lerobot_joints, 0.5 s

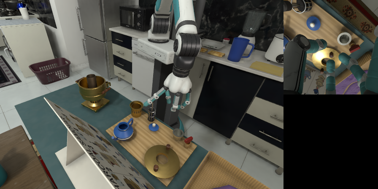R joints -59 36 95 -2 52 -25, 358 479 947, 0 -5 -100, 10 99 -5, 33, tips 0 -25 147, 112 -36 130, 14 19 147, -14 19 147, -112 -36 130. Torso joints 699. Base. Camera 756 805 1341, -48 -67 -57, -83 56 3
{"j1.pos": -58.6, "j2.pos": 35.5, "j3.pos": 94.6, "j4.pos": -1.6, "j5.pos": 52.1, "j6.pos": -24.6, "grip.pos": 21, "thumb_x.pos": 0.0, "thumb_y.pos": -24.8, "thumb_z.pos": 146.6, "index_x.pos": 112.3, "index_y.pos": -36.4, "index_z.pos": 129.8, "middle_x.pos": 14.1, "middle_y.pos": 19.5, "middle_z.pos": 146.7, "ring_x.pos": -14.1, "ring_y.pos": 19.5, "ring_z.pos": 146.7, "little_x.pos": -112.3, "little_y.pos": -36.4, "little_z.pos": 129.8, "t1.pos": 698.8, "forward.pos": 0.0, "left.pos": 0.0, "turn_left.pos": 0.0}

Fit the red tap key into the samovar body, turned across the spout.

{"j1.pos": -63.1, "j2.pos": 48.6, "j3.pos": 80.6, "j4.pos": -1.1, "j5.pos": 53.2, "j6.pos": -19.3, "grip.pos": 21, "thumb_x.pos": 0.0, "thumb_y.pos": -25.4, "thumb_z.pos": 146.9, "index_x.pos": 112.8, "index_y.pos": -36.9, "index_z.pos": 129.7, "middle_x.pos": 14.2, "middle_y.pos": 19.9, "middle_z.pos": 147.1, "ring_x.pos": -14.2, "ring_y.pos": 19.9, "ring_z.pos": 147.1, "little_x.pos": -112.9, "little_y.pos": -36.9, "little_z.pos": 129.7, "t1.pos": 698.8, "forward.pos": 0.1, "left.pos": 0.3, "turn_left.pos": 0.0}
